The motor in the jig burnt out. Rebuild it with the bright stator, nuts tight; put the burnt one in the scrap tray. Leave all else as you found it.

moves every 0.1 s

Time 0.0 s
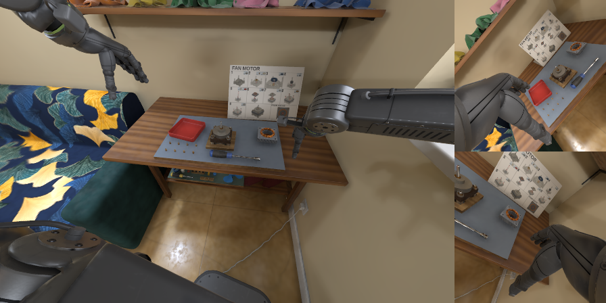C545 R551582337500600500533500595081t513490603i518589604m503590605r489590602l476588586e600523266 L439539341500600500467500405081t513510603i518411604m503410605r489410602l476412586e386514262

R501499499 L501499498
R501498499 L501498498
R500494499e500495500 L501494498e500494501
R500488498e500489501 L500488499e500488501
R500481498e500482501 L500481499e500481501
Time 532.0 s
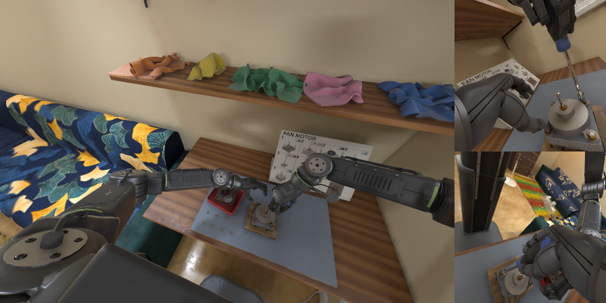C545 R544629306507599492402506484020t512521604i520552605m505555605r491536547l482535543e610560264 L531652330549585481414543474049t513492604i520430606m505430605r492466555l482467550e425600308

R500502500501569500500
R499502500501566501500
R498502499501563502500e512499479 Le501501500
R498502499501561502500
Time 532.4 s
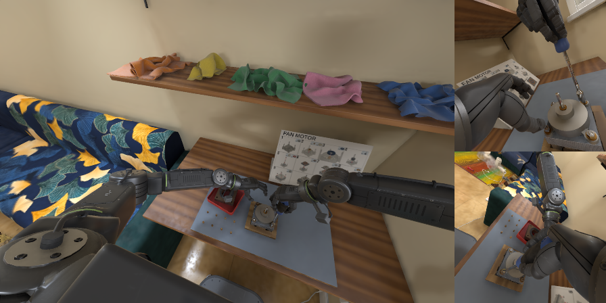C545 R544629306501599490417507555020t512522604i521552606m505556605r491536547l482535543e616554256 L531652330549585481414543474049t513492604i520430606m505430605r492466555l482467550e426600309

R499502500501565502500
R500501502502571501500
R500501503503568501500
R500500503503558501500
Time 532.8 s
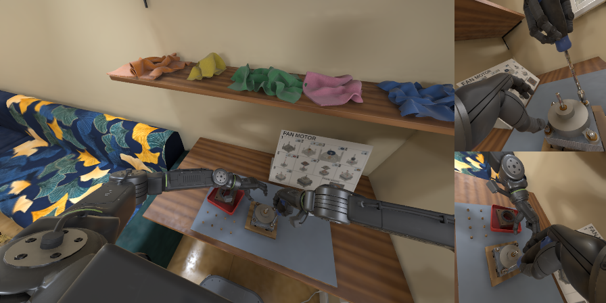C545 R543629307494599492475506597019t512522604i520551605m505556605r491536547l482535543e617565253 L531652330548586481414543474049t513492604i520430606m505430605r492466555l482467550e425600309

R500498502
R499496501502513500500
R499495499501493500500
R499496498501478500500e507486492
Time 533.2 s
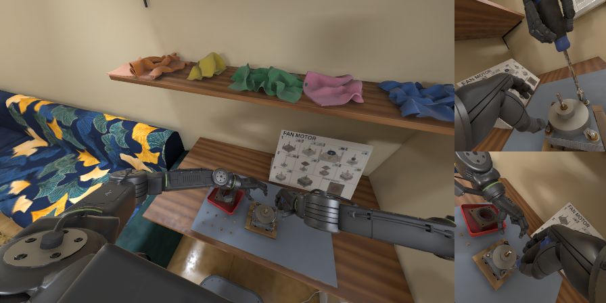C545 R543628307491600496501504600020t512521604i520551605m505556605r491536547l482535543e615569254 L531652330548585481414543474049t513492604i520430606m505430605r492466555l482467550e425600308

R499497497500460500500
R499499496499444500500
R499498496499436500500e503458503
R500497498500437501500
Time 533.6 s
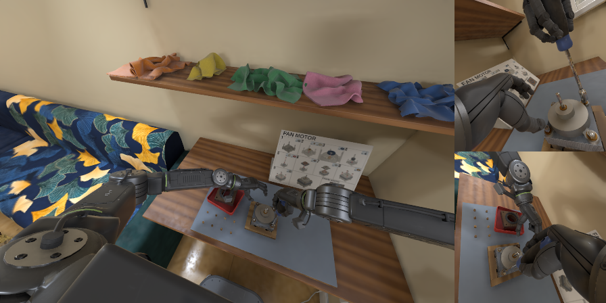C545 R543629306496599490450507586019t512521604i520551605m505556605r491536547l482535543e617560252 L531652330548585481414543474049t513492604i520430606m505430605r492466555l482467550e425600309

R501497501501440502500
R501497502501440502500
R500497500500438502500
R499497498500433502500
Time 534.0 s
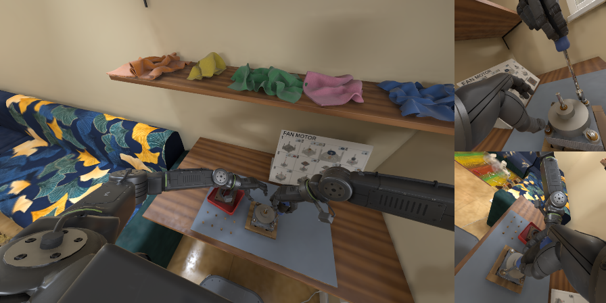C545 R544628306504599490407507535020t512521604i520551605m505556605r491536547l482535543e615555257 L531652330548585481414543474049t513492604i520430606m505430605r492466555l482467550e425599308

R499497497499430502500e476518533
R499498497499436502500t502510498i499497499e473509535
R499498498499448502500
R499498498499466501500
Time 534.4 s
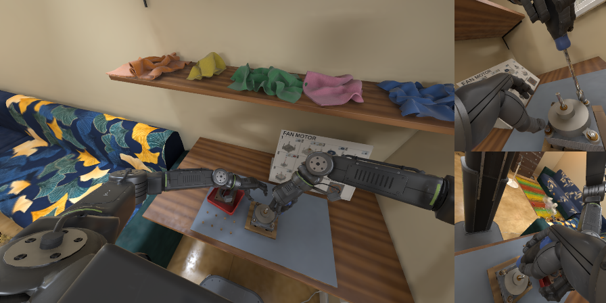C545 R544628305508600494406505466019t513522604i520551605m505556605r491536547l482535543e608559266 L531652330548585481414543474049t513492604i520430606m505430605r492466555l482467550e425599308

hold
hold
hold
hold
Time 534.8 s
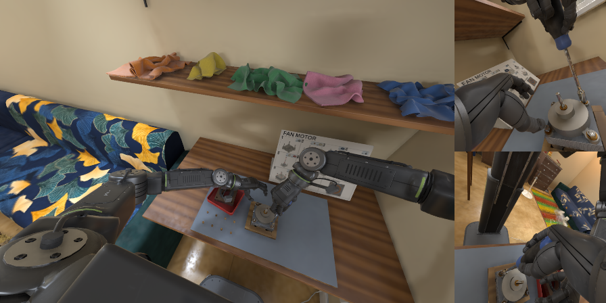C545 R544628305508599494413505452019t513522604i520551605m505556605r491536547l482535543e605560269 L531652330548585481414543474049t513492604i520430606m505430605r492466555l482467550e425599308

hold
R500501499500500499500
R501502499500500498500
R501503499t500509498m501494498
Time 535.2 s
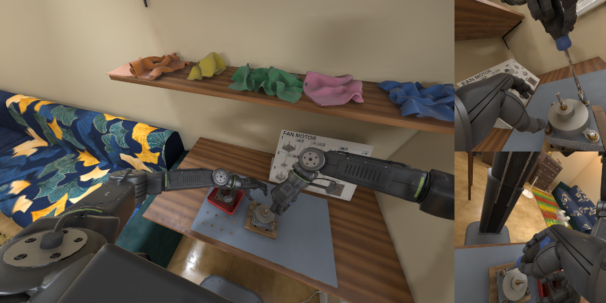C545 R544628305510599494413506452019t513522604i520551605m505556605r491536547l482535543e605560269 L531652330548585481414543474049t513492604i520430606m505430605r492466555l482467550e425599308

R501504499500501499500
R500503499500508500500
R500502499500518500500e508499491
R499502499501538500500
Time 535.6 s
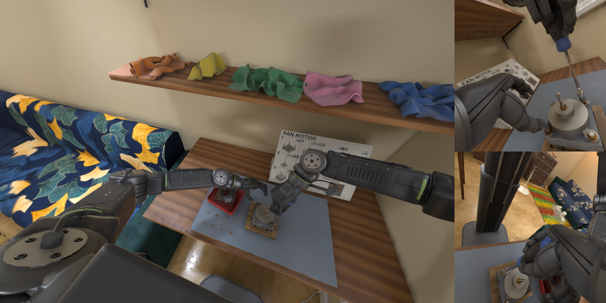C545 R544629305509599493408506462019t513521604i520551605m506556605r491536547l482535543e606560268 L531652330548585481414543474049t513492604i520430606m505430605r492466555l482467550e425600308

R500502500501557500500e524489471
R499502500501567500500
R500502500501569501500e518474475
R499502500501566501500e512476481
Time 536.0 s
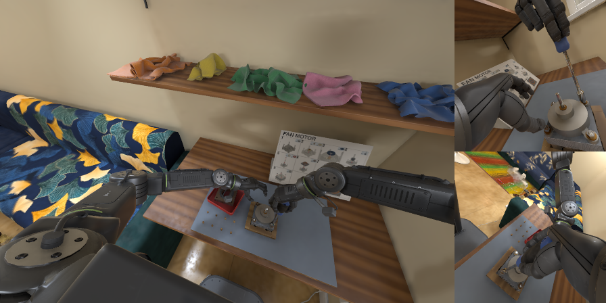C545 R544630306505599489405508531019t513522604i521552605m506556605r491536547l482535543e613555260 L531653330548585481414543474049t513492604i520430606m505430605r492466555l482467550e425600309

R498502499500562502500e512495481
R497502499500559502500e513525477 Le499502502
R499502500501563501500
R501501502502570500500
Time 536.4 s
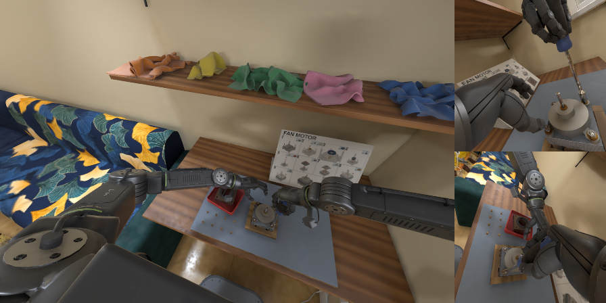C545 R543628306497599488446508584019t512522604i520551605m506556605r491536547l482535543e617557253 L531651330549585481414543474049t513492604i520430606m505430605r492466555l482467550e425599309

R502501503503568501500
R501500503503559501500
R500498502502538501500
R499496501501516500500
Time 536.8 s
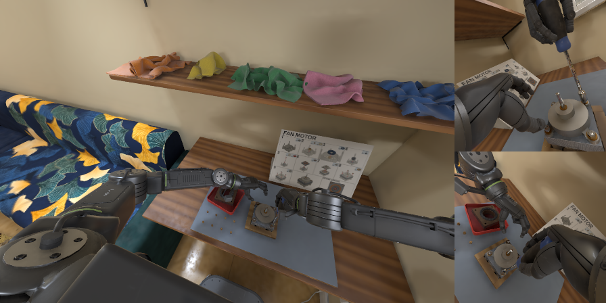C545 R544628307490599494502506600019t513522604i520551605m506556605r491536547l482535543e615567254 L531651330548585481414543474049t513492604i520430606m505430605r492466555l482467550e425599309

R499495499501495500500
R499495498501480500500
R500497496500461500500
R499499496499445500500e508470492
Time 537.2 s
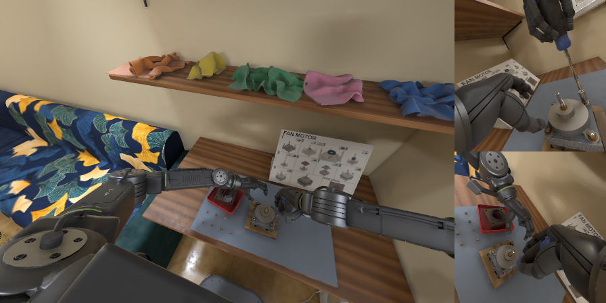C545 R543627306493599492477506597019t513522604i520551605m506556605r491536547l482535543e617566252 L531651330548585481414543474049t513492604i520430606m505430605r492466555l482467550e425599309

R500499497499435500500e503463501
R500497499500434501500
R501497500501435502500
R500497501501435502500
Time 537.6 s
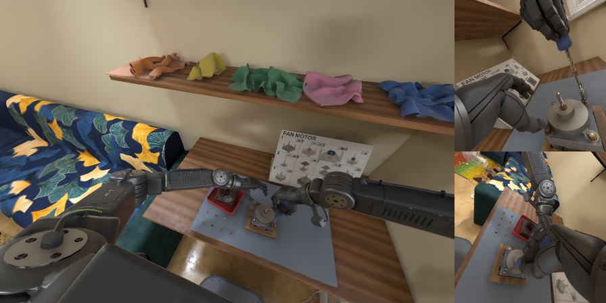C545 R544628305501599488418508557019t513522604i520551605m506556605r491536547l482535543e617556254 L531652330548585481414543474049t513492604i520430606m505430605r492466555l482467550e425600308

R500497500501432502500
R499497498500428502500
R499497497499429502500e474514535
R499498497498438502500t501510497i499498499m499493497e472505536
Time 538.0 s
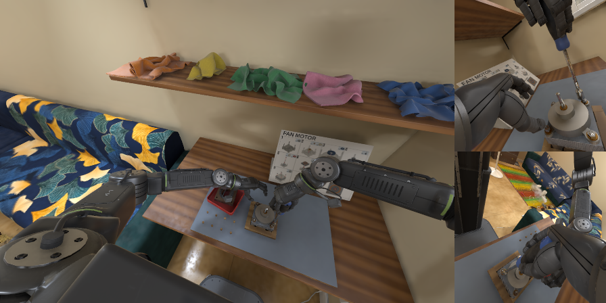C545 R545628305509599492402507483019t513522604i520551605m506556605r491536547l482535543e611561262 L531652330548586481414543474049t513492604i520430606m505430605r492466555l482467550e425600308

R499498498498453501500
R499498498499471501500
hold
hold
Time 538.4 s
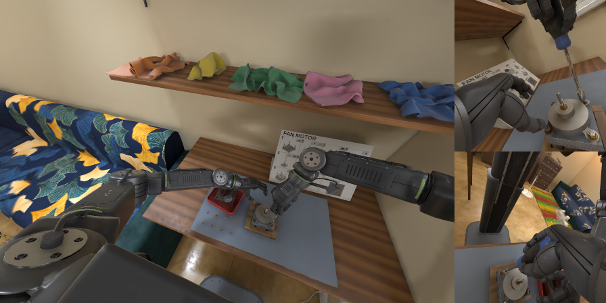C545 R545628305510599494413506452019t513522604i520551605m505556605r491536547l482535543e606560268 L531652330549585481414543474049t513492604i520430606m505430605r492466555l482467550e425600308

hold
hold
R499501499500500499500
R499503499
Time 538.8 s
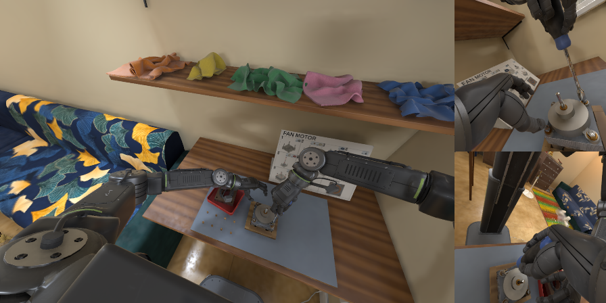C545 R545628305510599494413506451019t513522604i520551605m505556605r491536547l482535543e605561269 L531652330548585481414543474049t513492604i520430606m505430605r492466555l482467550e425600308

R500504499
R500504499500502500500
R500503499500508500500
R499502499500518500500
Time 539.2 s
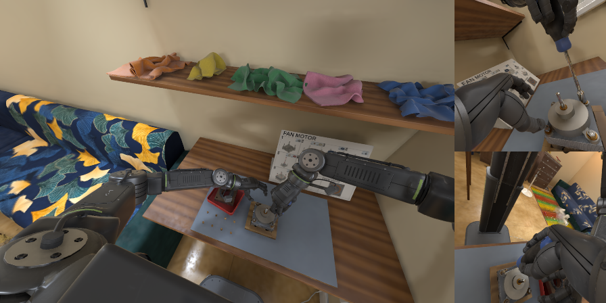C545 R545629305510599494411506455019t513522604i520551605m505556605r491536547l482535543e606561269 L531652330548585481414543474049t513492604i520430606m505430605r492466555l482467550e425600308

R499502499500538499500e516496482
R499502500501557500500
R500502500501567500500e524485469
R500502500501569501500
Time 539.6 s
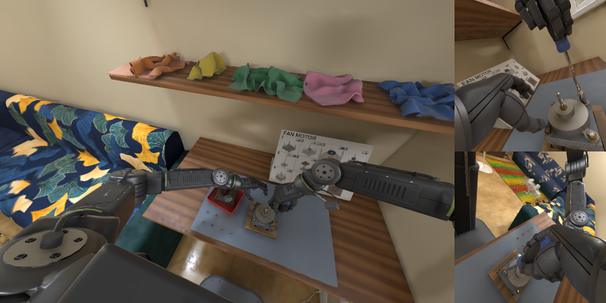C545 R544629306507599489401508513019t513522604i520552605m505556605r491536547l482535543e612558262 L531652330549585481414543474049t513492604i520430606m505430605r492466555l482467550e425600309

R499502500501567501500e517486476
R498502499501564502500t500508498e515508475 Le501501499
R498502499501563502500e511531475
R499502501501567501500
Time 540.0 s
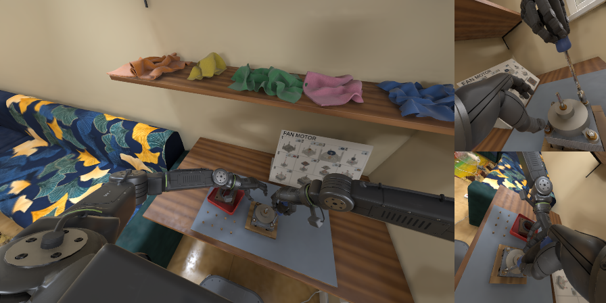C545 R544629306498599488434508574019t512522604i520552605m505556605r491536547l482535543e617558253 L531652330548585481414543474049t513492604i520430606m505430605r492466555l482467550e426600308

R500501502502572501500
R501501503503567501500
R500500503503556501500
R500498502
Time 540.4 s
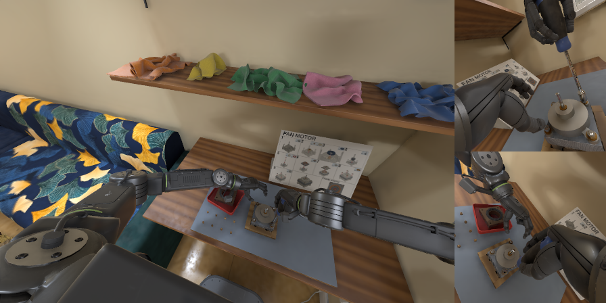C545 R543629307490599494497506600019t512522604i520551605m505556605r491536547l482535543e616570252 L531652330548585481414543474049t513492604i520430606m505430605r492466555l482467550e425600308

R500496501501511500500
R499495499501491500500e503492498
R499495498500477500500
R499497496499458499500
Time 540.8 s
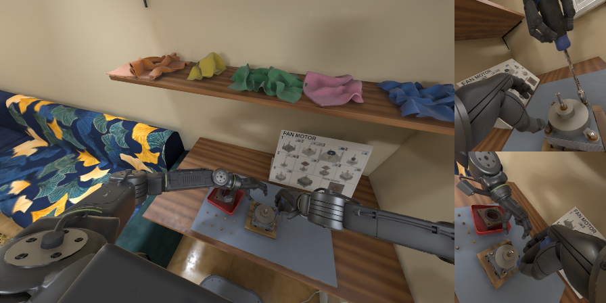C545 R543628307491599493488506599020t513522604i520551605m505556605r491536547l482535543e616570252 L531652330548585481414543474049t513492604i520430606m505430605r492466555l482467550e425600308

R499498496499442500500
R500498497500433500500
R501497499501431502500
R502497500501431502500
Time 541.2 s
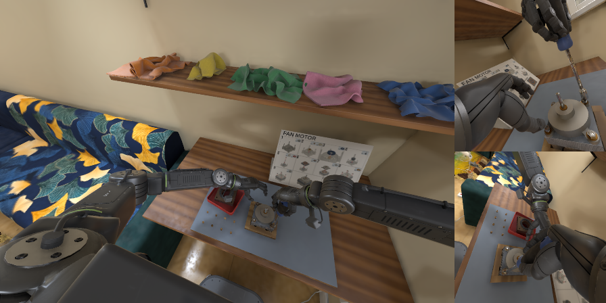C545 R544629305500599487425508566020t513522604i520551605m505556605r491536547l482535543e618562251 L531652330548585481414543474049t513492604i520430606m505430605r492466555l482467550e425600308

R501497500500430502500
R500498499500427502500
R499497498499425502500e474512537
R498497498499432502500t499510498i500499500
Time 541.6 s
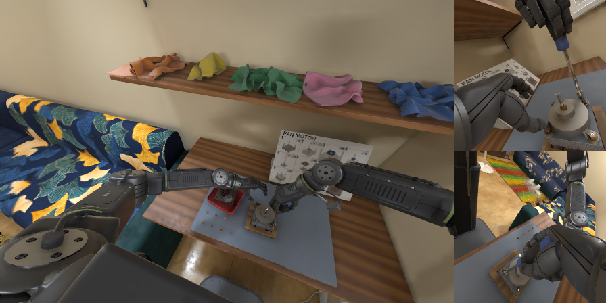C545 R545629305508599491401508492020t513522604i520551605m505556605r491536547l482535543e613563259 L531652330548586481414543474049t513492604i520430606m505430605r492466555l482467550e425600308

R498497498499444502500e473504534
R499499498499462501500
R500501498
R500502498
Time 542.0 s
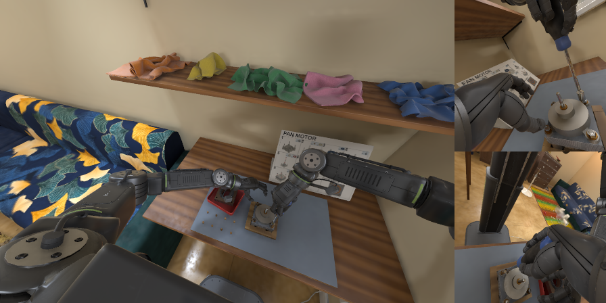C545 R545629305510599494412506453020t512522604i520552605m505556605r491536547l482535543e606564267 L531652330549585481414543474049t513492604i520430606m505430605r492466555l482467550e425600308

R500504499
R499503499500505500500
R499502499500513500500
R499502499500532500500
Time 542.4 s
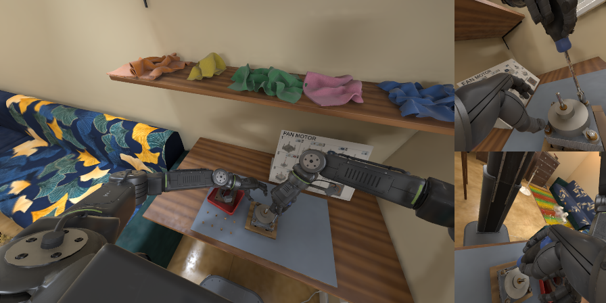C545 R545629305510599493409506459019t512522604i520552605m505556605r491536547l482535543e606565267 L531652330548585481414543474049t513492604i520430606m505430605r492466555l482467550e425600308

R499502499500552500500e523495472
R500502500501567500500
R500502500501574500500
R499501500501573501500
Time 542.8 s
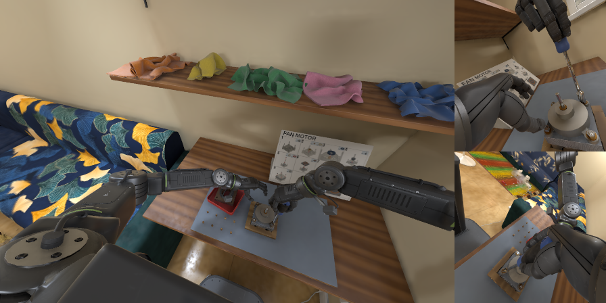C545 R544629306505599489405509529019t512523604i520552605m505557605r491536547l482535543e614562258 L531652330548585481414543474049t513492604i520430606m505430605r492466555l482467550e425600309

R498501500501569502500e513485480
R498502500501565502500t500508498i499497499
R498502500501568502500
R499501501502571501500
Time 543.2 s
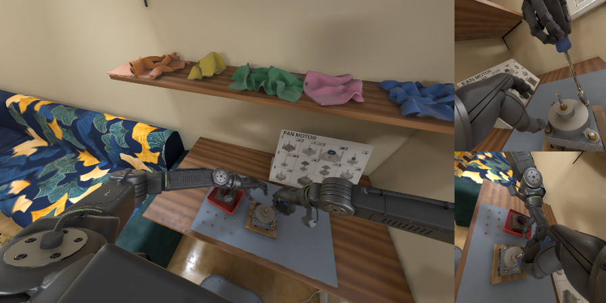C545 R544629306496599488449508586019t512523604i520552605m505557605r491536547l482535543e618559252 L531651330549585481414543474049t513492604i520430606m505430605r492466555l482467550e425599309

R500501502503567501500
R500500503503556501500
R499498502502533501500
R499496500501511500500
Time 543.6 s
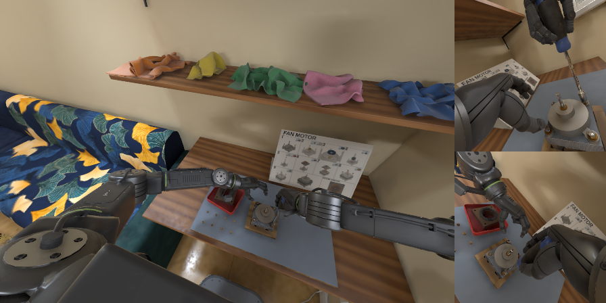C545 R543628307490599494503506600019t512522604i520551605m505556605r491536547l482535543e615568254 L531651330548585481414543474049t513492604i520430606m505430605r492466555l482467550e425599309

R499495499501491500500e501492498
R500495498500477500500e506486492
R500497497500459500500e509478489
R499499496499443500500
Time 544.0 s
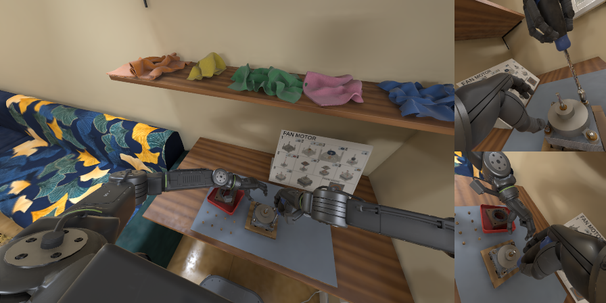C545 R543628306493599491474507596019t512522604i520551605m505556605r491536547l482535543e617566252 L531652330548585481414543474049t513492604i520430606m505430605r492466555l482467550e425600308

R500499496500435500500e501460505
R500497498501436501500e496464513
R501497500501437502500
R501497501500436502500
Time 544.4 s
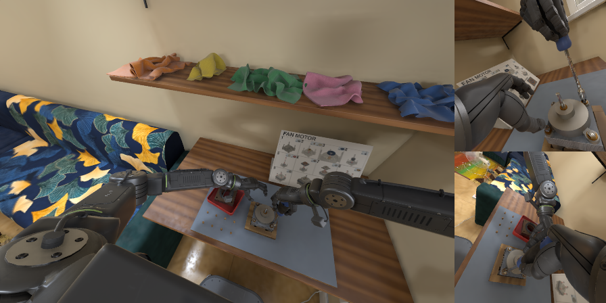C545 R544629305502599488417508555019t512522604i520551605m505556605r491536547l482535543e616556254 L531653330548585481414543474049t513492604i520430606m505430605r492466555l482467550e425600308

R500498499500432502500
R499497498499428502500
R499497497499430502500e474513535
R499497498499440502500e473506534
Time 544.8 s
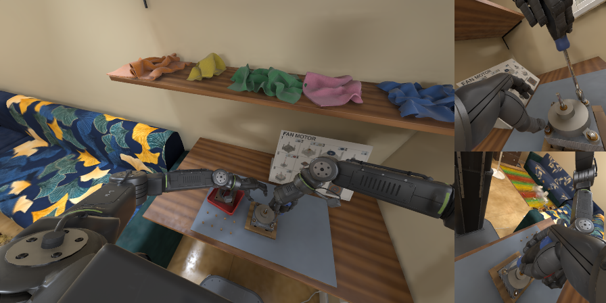C545 R545629305509599492402507481019t512522604i520551605m505556605r491536547l482535543e611560262 L531653330548586481414543474049t513492604i520430606m505430605r492466555l482467550e425600308

R499498499499455501500
R499498499499473501500
hold
hold
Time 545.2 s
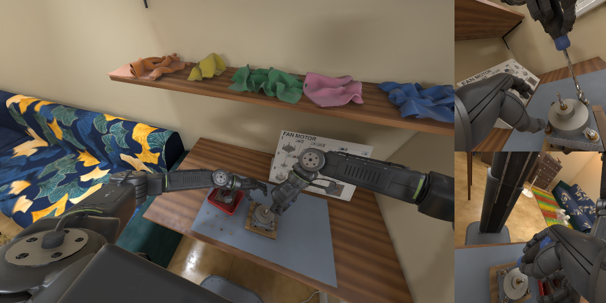C545 R545629305510599494412506452019t512522604i520551605m505556605r491536547l482535543e606561269 L531653330548585481414543474049t513492604i520430606m505430605r492466555l482467550e425600308

hold
hold
R499501498500500499500
R499502498
R500504498
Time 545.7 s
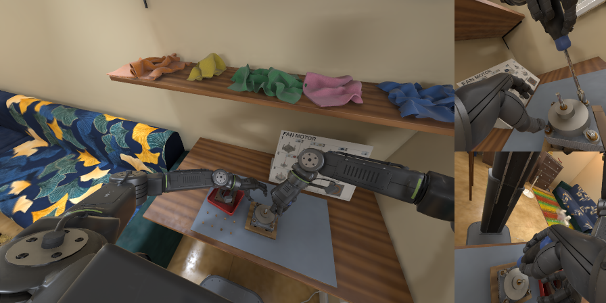C545 R545629305511599494413506452019t512522604i520551605m505556605r491536547l482535543e605561269 L531653330548585481414543474049t513492604i520430606m505430605r492466555l482467550e425600308

R500504498500501500500
R500503498500508500500
R499502499500518500500e507498493
R499502499500538499500t501510498i499499500
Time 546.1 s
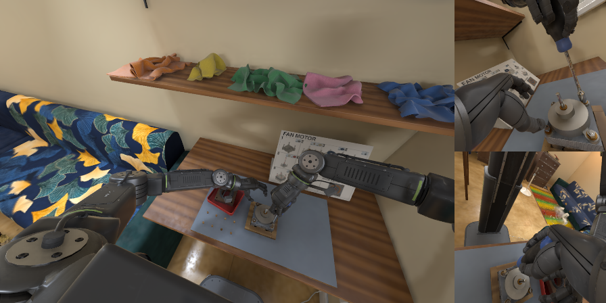C545 R544630305510599493409506458019t512522604i520551605m505556605r491536547l482535543e606561268 L531653330548585481414543474049t513492604i520430606m505430605r492466555l482467550e425600308

R500502500500556499500e523490473
R500501500501567500500
R500502500501569501500
R499502500501567501500
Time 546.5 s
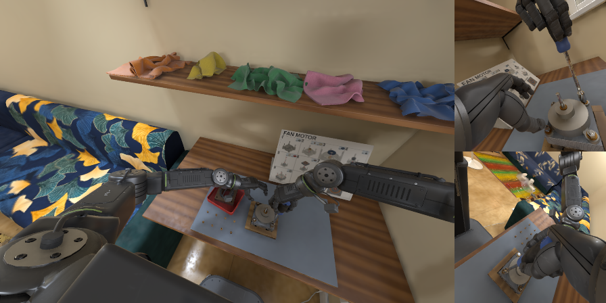C545 R544629306506599488403508522019t513523604i520552606m505557605r491536547l482535543e613556260 L531651330549585482414543474049t513492604i520430606m505430605r492466555l482467550e425599309

R498502499501563502500e512495480 Le501501499
R498501499501561502500
R498502500501565501500
R500501502502570501500
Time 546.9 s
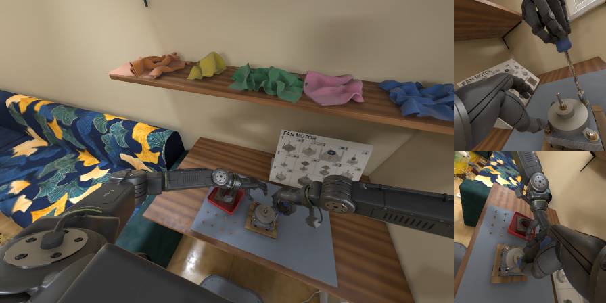C545 R544629306497599487440508579019t512523604i520552606m505557605r491536547l482535543e617556253 L531652330548585481414543474049t513492604i520430606m505430605r492466555l482467550e425600308

R500501503503567501500t501508498i500497499m501493498
R501500503503558501500
R500498502t500508498m500492498
R499496501501514500500
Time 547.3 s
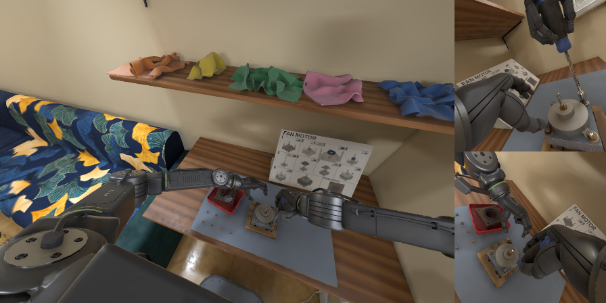C545 R543629307490599494500506600019t512522604i520552605m505556605r491536547l482535543e615567255 L531652330548586481414543474049t513492604i520430606m505430605r492466555l482467550e425600308

R499495499501493500500
R499495498500478500500
R500497497500460500500e508477490
R500499496499444500500
